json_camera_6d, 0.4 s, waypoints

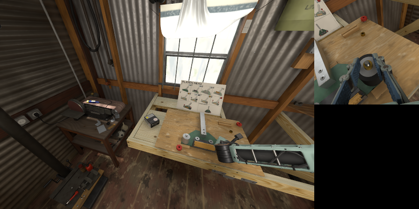R 443 239 664, 57 14 81, 71 41 -57, 35. Base. Camera 689, 0 -81 -58
{"arm": {"position": [0.443, 0.239, 0.664], "rotation": [0.414, -0.900, -0.139, 0.707, 0.414, -0.573], "gripper": 0.035}, "base": [0.000, 0.000, 0.000]}

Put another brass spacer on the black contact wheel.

{"arm": {"position": [0.467, 0.209, 0.670], "rotation": [0.411, -0.903, -0.126, 0.713, 0.405, -0.573], "gripper": 0.054}, "base": [0.000, 0.000, 0.000]}
